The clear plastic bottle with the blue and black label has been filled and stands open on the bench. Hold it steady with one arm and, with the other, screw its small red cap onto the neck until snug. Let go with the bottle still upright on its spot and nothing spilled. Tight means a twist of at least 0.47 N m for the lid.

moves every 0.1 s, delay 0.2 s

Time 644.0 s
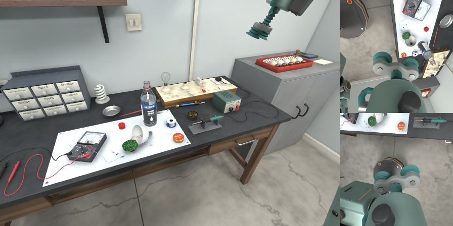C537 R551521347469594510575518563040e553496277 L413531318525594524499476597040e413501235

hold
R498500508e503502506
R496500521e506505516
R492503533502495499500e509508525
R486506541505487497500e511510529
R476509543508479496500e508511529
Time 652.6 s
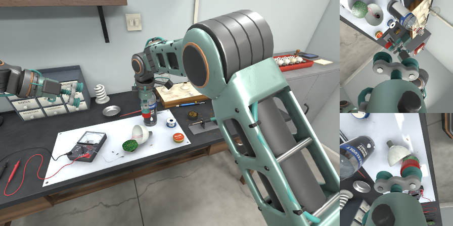C537 R478592376491599509530511405000e520518303 L431566357565554553515422561040e374543254

R522476474501457496500 L519539542524505491500
R523477473500458496500 L520540541524504492500
R524477472500458497500 L521540539524502492500
R524477473499459498500 L521540536520501493500
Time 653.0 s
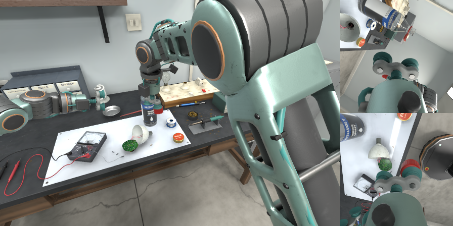C537 R487581365497600504582505443000e521510293 L439583376576526560509405530040e375565268

R522479476498464500500 L519537530514500495500
R519483482498476501500 L518533523508500498500
R515487487499488502500 L516527516
R508493493 L509515508
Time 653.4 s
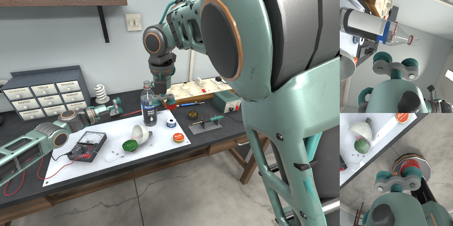C537 R498570353502600501600498502000e521504280 L448601392579501561501400501040e391589284

L503505502500499499500
R499500500499499504500 L500501500
hold
R500500500500500505500
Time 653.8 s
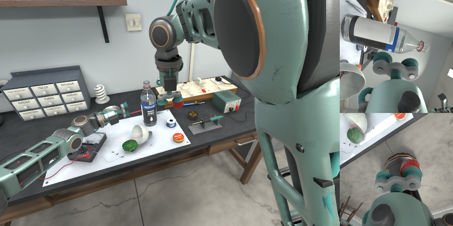C537 R501567350503600500600497508000e522504278 L452607395579500561500400500040e394593286

hold
hold
hold
R500500501
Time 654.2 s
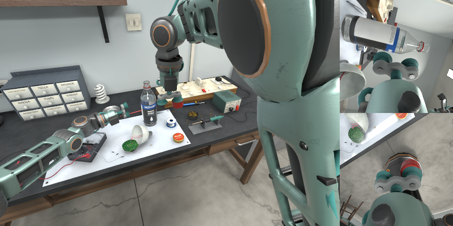C537 R501568350501600500600499509000e522503278 L452607395579500562500400500040e394593286

R501500501500499504500 L504502504
L510505510
L517509516
R500500500 L523511521
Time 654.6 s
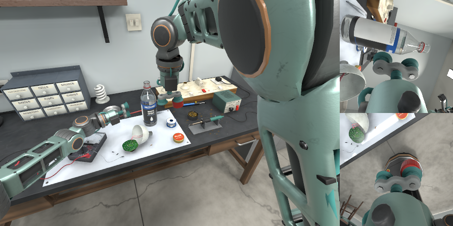C537 R501568350500600500600500509000e523503278 L453607396579500562500400500040e396593287

L523509521500500500460
L520505516
L515502511
L509500507
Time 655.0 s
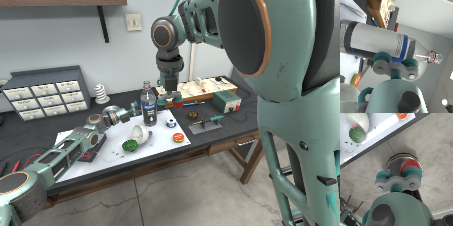C537 R501568350500600500600500509000e522503278 L462611404579500561500400500040e411597293

L506500505
L505500505
L504500503
hold
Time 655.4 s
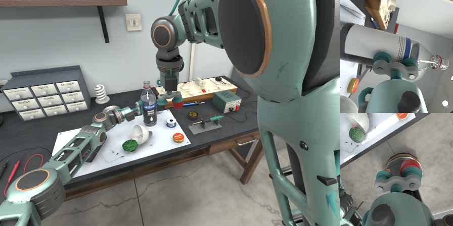C537 R501568350500600500600500509000e523503278 L466611407579500561500400500000e421599296

hold
hold
L501499501
L501497501
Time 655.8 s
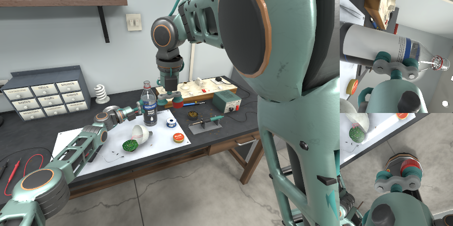C537 R501568350500600500600500509000e523503278 L467611408579499561499400499000e424599297

L501494500
L500492499
L500492499
L500495499500500500500
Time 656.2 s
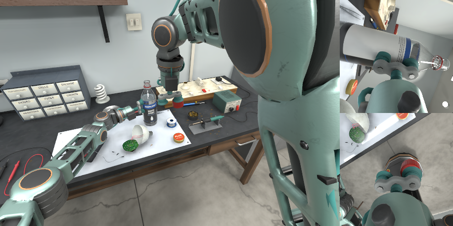C537 R501568350500600500600500509000e523503278 L467610408579500562500400500000e423598296

L500496499
hold
hold
L502489500
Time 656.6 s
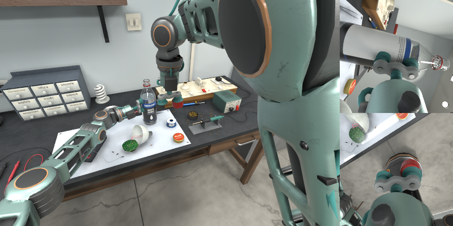C537 R501568350500600500600500509000e523503278 L466609408579500562500400500000e421597296

L502478500
L502467499
L502461497
L504458491
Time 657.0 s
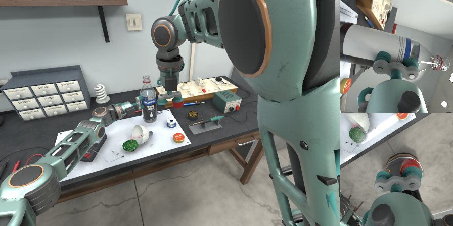C537 R501568350500600500600500509000e523503278 L467603408579500562500400500000e420594296

L509461483
L515473472
L520485463e462486484
L522494459e465492483
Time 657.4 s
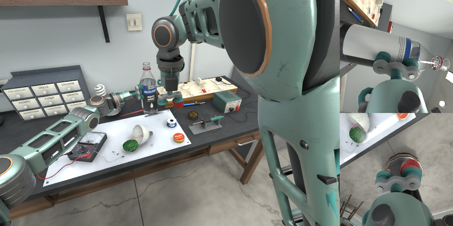C537 R501568350500600500600500509000e524503278 L469587403578500562500400500000e411583294

L524498459e470496484
L526500460
L527503461
L525512465
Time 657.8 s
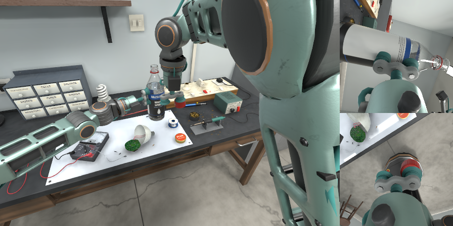C537 R504567351501600500600499509000e528504280 L480585387578499563499400500000e401579289

L522524471
L515535483
R503502503 L508539494
R498502509 L503537500
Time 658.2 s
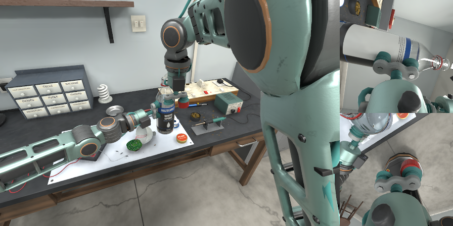C537 R507568352500600500600500509000e531504282 L491592373578500562500400500000e399580288

R493502517 L500531501
R487501526 L498523501
R481500533 L498516500
R479500535 L498510499
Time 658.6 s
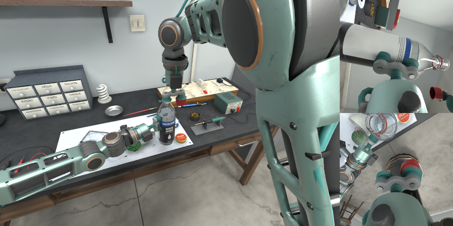C537 R504568357500600500600500509000e530505285 L491607372579500562500400500000e398589287

R479500534 L498507499
R482500527 L497504499
R486499519
R490499509 L497499498
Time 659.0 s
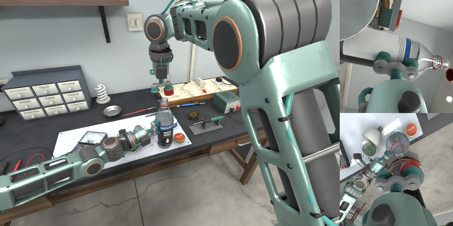C537 R493568371500600499600500509000e529512301 L487612370579500562500400500000e393592285

hold
hold
R501499499500500504500
hold
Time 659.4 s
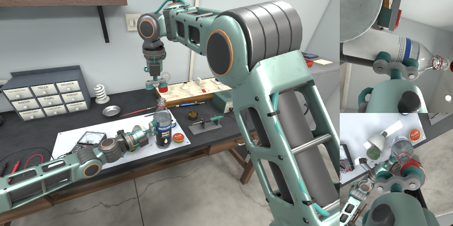C537 R489568375500600500600500510000e528517307 L485612370579499562499400500000e391593283

hold
R504501501
R504501502 L504499501
R504501502 L505499501
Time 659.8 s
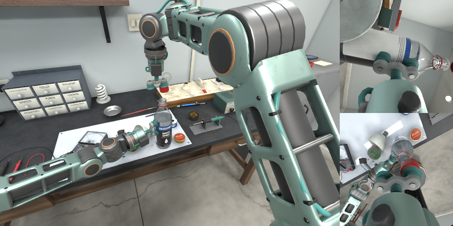C537 R490568375500600500600500509000e531516308 L487612370579500562500400500000e393592285

R503501502 L505500501
R502501501500500503500
L501499499
hold
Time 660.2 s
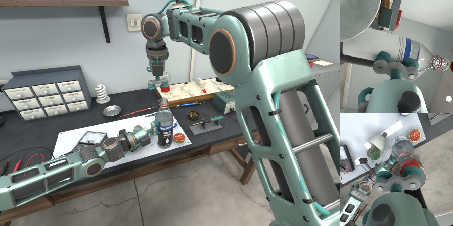C537 R491568376500600500600500509000e530517308 L488612370579500562500400500000e393592285

hold
R495503497501499507500
R493507496503500510500
R494508496503500512500
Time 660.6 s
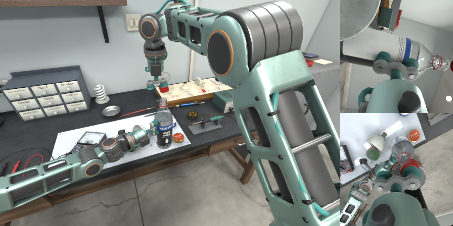C537 R489568375499600500600501509000e528517307 L486612370579500562500400500000e391592284

R496506496503500512500
R498504498
hold
R500500500500499504500
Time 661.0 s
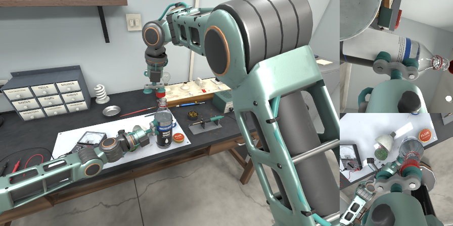C537 R487572374488599505599512509000e526514302 L486612370579500562500400500000e391592284

L500499500
R501499500
R501499500
hold
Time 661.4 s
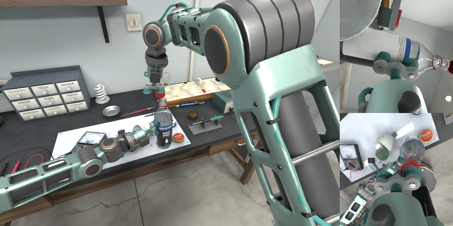C537 R486572373487599505599512509000e526513301 L486612370579500562500400500000e391592284

R499499499
R498498499
R498498499
hold
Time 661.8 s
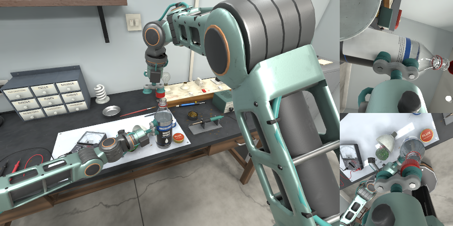C537 R486571373487599505599512509000e526513301 L486612370579500562500400500000e391592284

hold
R501500501
R505502502
R509505503
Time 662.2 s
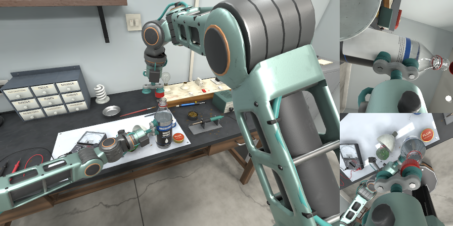C537 R486571373487599505599512509000e526513301 L486612370579500562500400500000e391592284

R507509503
R503512501
R500513500
R500512500
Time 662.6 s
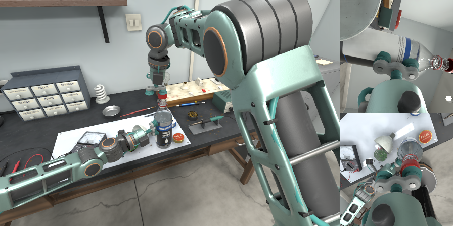C537 R488574374487599505599513509000e525514302 L486612370579500562500400500000e391592284

R501510500
R500508500
R500505500
hold
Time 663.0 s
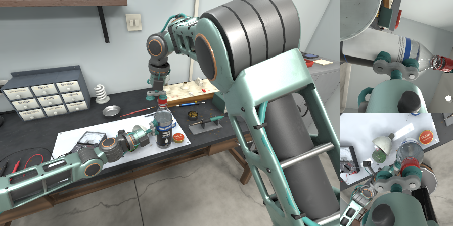C537 R488579374487599505599512509000e523515301 L486612370579500562500400500000e391592284

hold
R500502503500510503500
R500502506500523503500
R501502509500537503500
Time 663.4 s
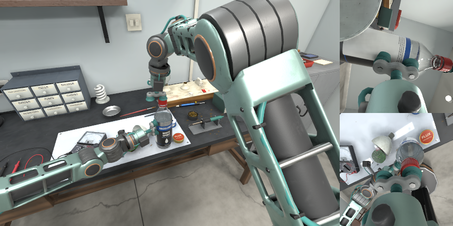C537 R488580374487599505599513508000e523515301 L486612370579499562499400500000e391593284

R502503511500547503500
R505503511500551503500
R507503510500552503500
R509502509500553503500
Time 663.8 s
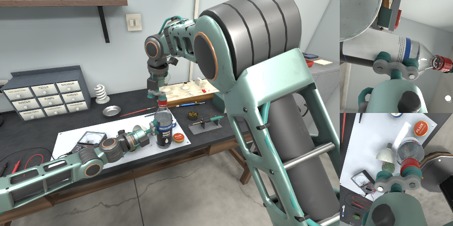C537 R489580378492599510587512452000e523514301 L486612370579499562499400499000e392593284

R511502508500553502500
R512502506501552502500
R514502504501552501500
R514502501501553501500
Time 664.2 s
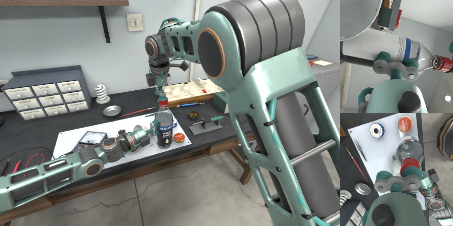C537 R494580382501599511527511404000e526515302 L487612370579500562499400500000e393593285

R514502499501553501500
R514502496500553500500
R513502494500553500500
R510502493500552499500
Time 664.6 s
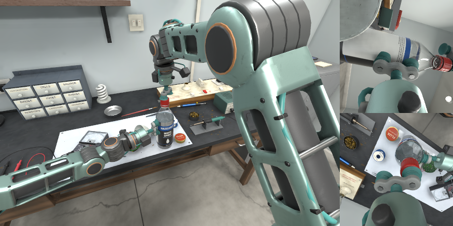C537 R500581382508599506451509413000e530515304 L489612371579500562500400500000e396592286

R507502491500552499500
R504502490499552499500
R502502489498552498500
R499502488498552498500
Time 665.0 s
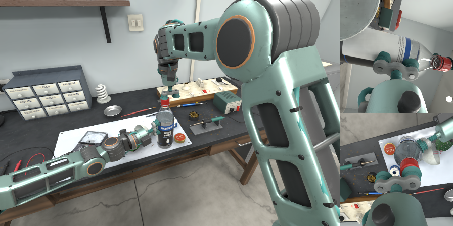C537 R503581378508600496402507483000e534514306 L488612371579500562500400500000e394592285

R496502488498551498500
R494502490497543498500
R493502493497534498500e491508507
R494502495497526499500e491508507
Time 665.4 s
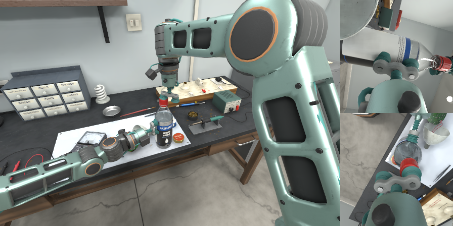C537 R501581373503599490412508547000e535514307 L486611370579500562501400500000e391592284

R496502496497520496530e493505504
R499502497498512497500e492502503
hold
hold
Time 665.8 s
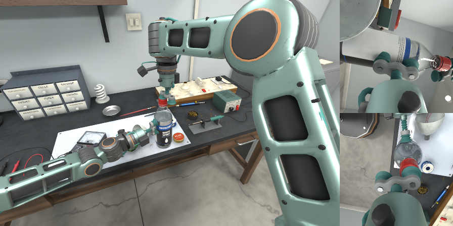C537 R499580371503599489434510575000e536515309 L486611370579499562499400500000e391593284

R500500500
R501495500
R501491500500500500500
R499490499506500501500
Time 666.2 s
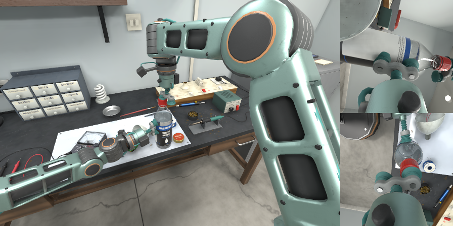C537 R499580371503599487436512576040e534516309 L486611370579499562499400500000e391592284

R498492499511500501500
R500495499508500501500
hold
hold
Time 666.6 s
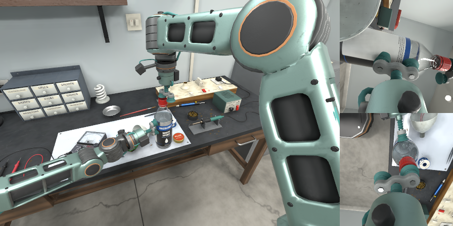C537 R498577371502600497436503576040e538513306 L486611370579499562500400499000e391592284

R500500500
hold
R501502499
R502506498501500500460
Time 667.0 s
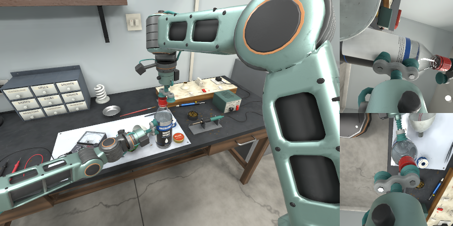C537 R498577371502600498435503576040e538512306 L486611370579499562499400500000e391592284

R502507498
R501506500500500500500
R501505500
R500503500
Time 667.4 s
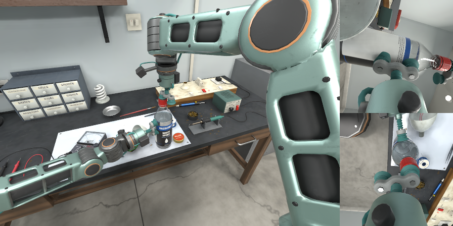C537 R499579370502600498435502576040e539512306 L486611370579499562499400499000e391592284

R501502500
hold
R501502500
R500503500498501499500
